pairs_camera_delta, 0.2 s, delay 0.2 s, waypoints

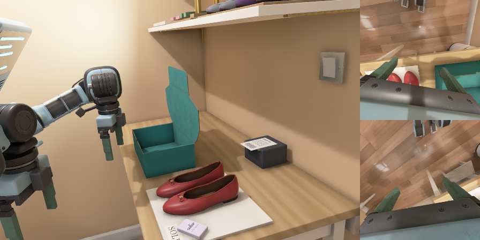R -289 203 563, 9 95 30, 7 -31 95, 110. L -208 92 901, 9 95 30, 7 -30 95, 110. Base. Camera 504, -9 -95 -30

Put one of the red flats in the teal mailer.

R: position x=+1 y=-1 z=+2 rotation rx=-0.1 ry=+0.0 rz=+0.0 | L: position x=+1 y=+0 z=+2 rotation rx=-0.1 ry=+0.0 rz=+0.0 | base forward=+11 left=+35 turn_left=+3.5
